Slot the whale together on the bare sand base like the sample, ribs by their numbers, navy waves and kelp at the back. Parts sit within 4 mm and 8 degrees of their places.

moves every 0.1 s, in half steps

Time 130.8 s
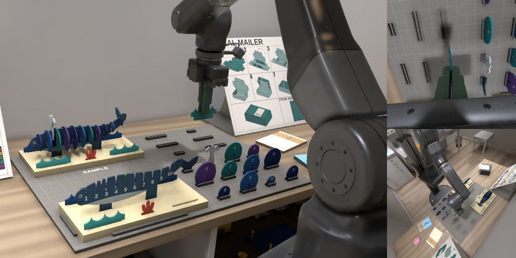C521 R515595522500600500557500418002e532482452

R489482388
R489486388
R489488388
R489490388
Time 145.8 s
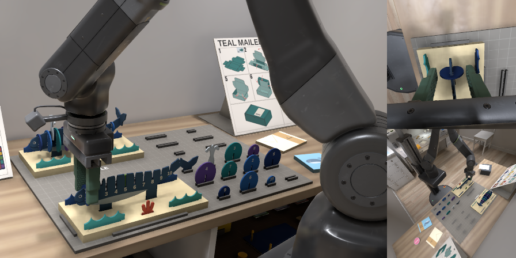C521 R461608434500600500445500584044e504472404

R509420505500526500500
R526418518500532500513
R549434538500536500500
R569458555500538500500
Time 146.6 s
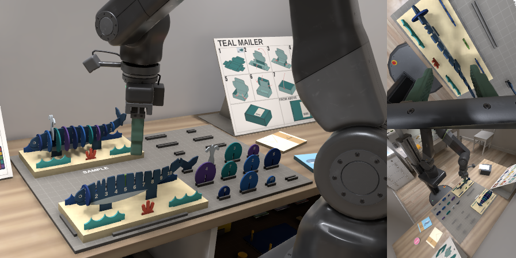C521 R483590451499600500492500600057e526462408

R582512565501536498500
R581512565502536501500
R581512563502536501500
R583510563501538498500
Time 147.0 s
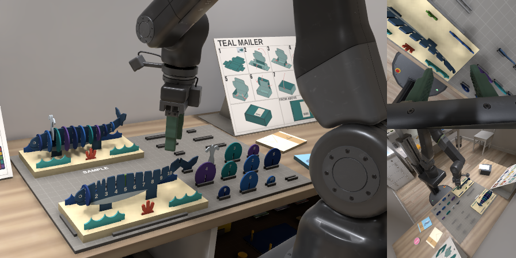C521 R500593465499600500519500598057e531462415

R583510563501538498500
R581512563501536498500
R581512563500536500500
R581512565500536500500
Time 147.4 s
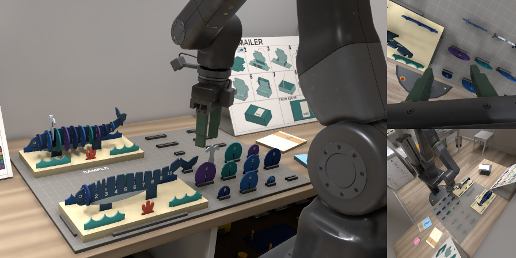C521 R518595479499600499545501589057e536464425

R581510565503536499500
R581512563503536499500
R580516560501536498500
R575526556500536500500
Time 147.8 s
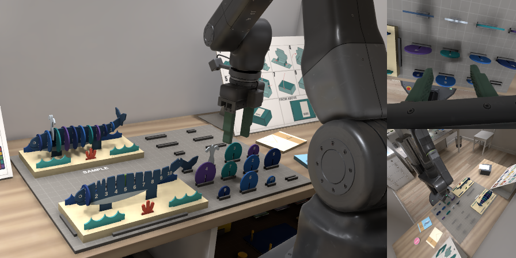C521 R535598493500600500568501574057e542467435

R566536552500534500500
R551542539501528498500
R527542521501518498500
R510530507503510499500
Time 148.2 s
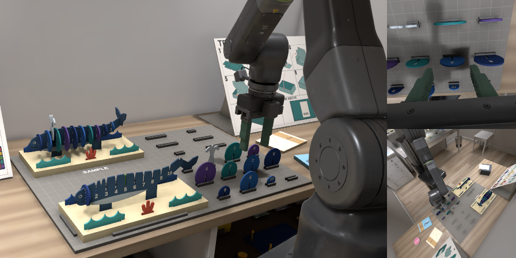C521 R546607501500600499581501558057e546473447

R503512499
hold
hold
hold
hold
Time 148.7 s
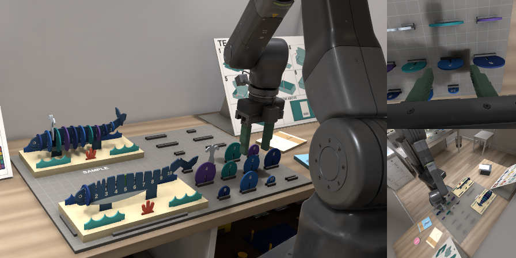C521 R547609501500600500582500557057e545474448

R499500497
R497498495
R497498495
hold
hold
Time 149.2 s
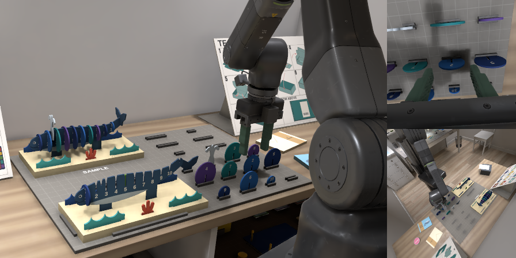C521 R546609501500600500582500557057e545474448

R501520498
R501540498
R501546498
R501538498
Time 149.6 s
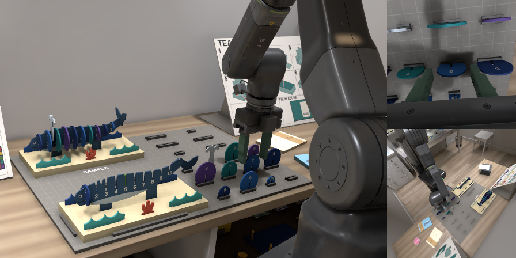C521 R546615501500600500582500557057e544478452

R501526498
R499512497
R499502497
hold
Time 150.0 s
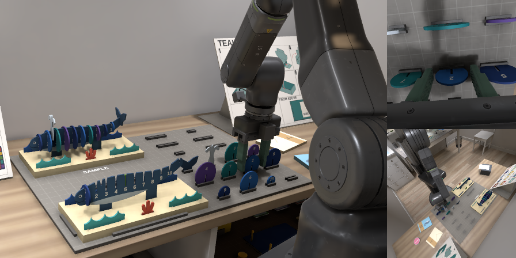C521 R546619501500600500582500557057e543480455

R501498496500500500485
R501500498
R501500498
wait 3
R501498498500500500493
R501498498500500500504
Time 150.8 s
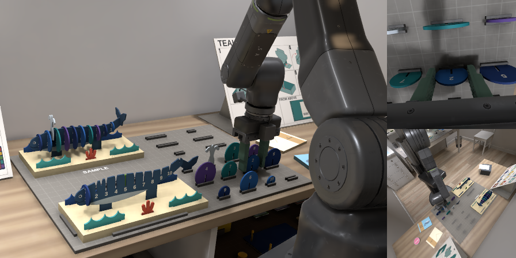C521 R546619501500600500582500557048e543480455

hold
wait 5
R499474497500494500500
R497446495500486500500
R489422488502476501500
